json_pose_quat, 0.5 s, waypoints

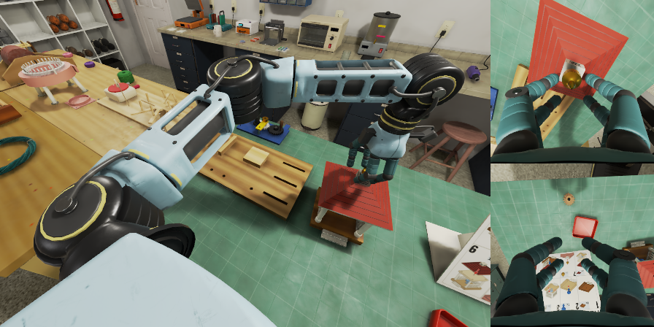R 379 -369 320, 0 0 -100, -17 99 0, 26, tips 19 -22 131, 19 21 131, -19 22 131, -19 -21 131. L 527 49 234, 0 0 -100, -76 -65 0, 35, tips 19 25 131, 19 -26 131, -19 -25 131, -19 25 131. Base. Camera 112 53 588, 49 46 -74, 68 -73 0
{"right": {"position": [0.379, -0.369, 0.320], "rotation": [0.000, 0.083, -0.997, -0.002], "gripper": 0.026, "thumb": [0.019, -0.022, 0.131], "index": [0.019, 0.021, 0.131], "middle": [-0.019, 0.022, 0.131], "ring": [-0.019, -0.021, 0.131]}, "left": {"position": [0.527, 0.049, 0.234], "rotation": [0.001, 0.909, -0.417, -0.001], "gripper": 0.035, "thumb": [0.019, 0.025, 0.131], "index": [0.019, -0.026, 0.131], "middle": [-0.019, -0.025, 0.131], "ring": [-0.019, 0.025, 0.131]}, "base": [0.000, 0.000, 0.000]}

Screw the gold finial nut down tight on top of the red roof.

{"right": {"position": [0.379, -0.369, 0.319], "rotation": [0.001, 0.083, -0.997, 0.000], "middle": [-0.019, 0.021, 0.131]}, "left": {"position": [0.523, 0.027, 0.234], "rotation": [0.000, 0.976, 0.216, -0.001], "thumb": [0.019, 0.026, 0.131]}}
